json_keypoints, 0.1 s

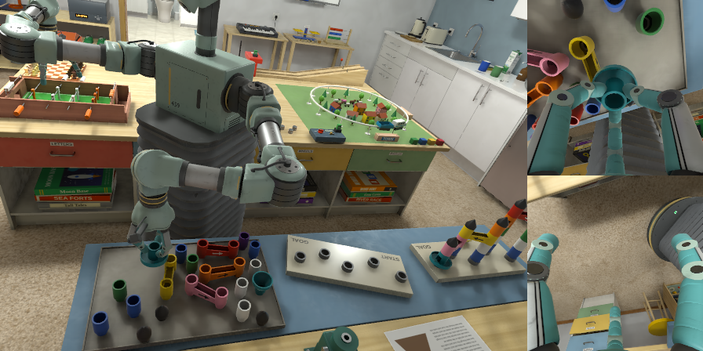R 164 -589 248, 0 0 -100, 0 100 0, 142, tips 0 -82 147, 71 41 147, -71 41 147. L 473 228 121, 0 0 -100, 79 -62 0, 25, tips 0 19 146, 18 -10 146, -18 -11 146. Base. Camera 906 669 777, -76 -33 -55, -50 85 17
{"right": {"points": [164.6, -588.9, 367.6, 164.3, -669.9, 247.6, 164.4, -507.8, 247.7], "thumb": [0.0, -81.8, 146.7], "index": [70.7, 40.8, 146.7], "middle": [-70.7, 40.8, 146.7]}, "left": {"points": [473.2, 227.8, 240.9, 491.1, 214.3, 120.9, 455.8, 242.0, 120.9], "thumb": [0.0, 19.2, 145.8], "index": [18.3, -10.3, 145.8], "middle": [-18.3, -10.7, 145.7]}, "base": [0.0, 0.0, 0.000]}

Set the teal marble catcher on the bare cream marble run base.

{"right": {"points": [164.3, -588.5, 367.8, 164.1, -669.6, 247.8, 164.2, -507.5, 247.7]}, "left": {"points": [423.7, 283.7, 256.9, 435.8, 275.1, 136.9, 411.9, 293.2, 136.9], "thumb": [0.0, -0.5, 135.2], "index": [-7.2, 4.0, 130.0], "middle": [7.8, 4.2, 130.0]}, "base": [-0.1, 0.1, 0.000]}
